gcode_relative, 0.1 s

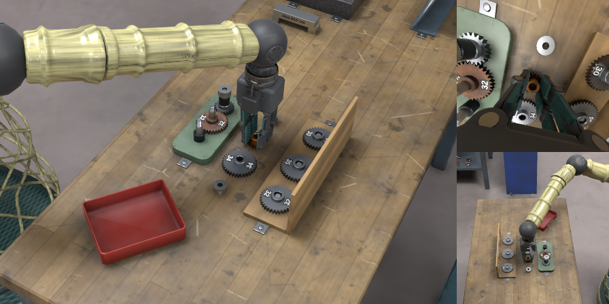R 836 149 29, 0 0 -100, 100 1 0, 23. Base. Camera 1271 -795 1042, -33 61 -72, 87 49 2

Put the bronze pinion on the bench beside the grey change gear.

G91 G1 X0.4 Y0.2 Z1.8 A0.0 B0.0 C0.0 S0.1
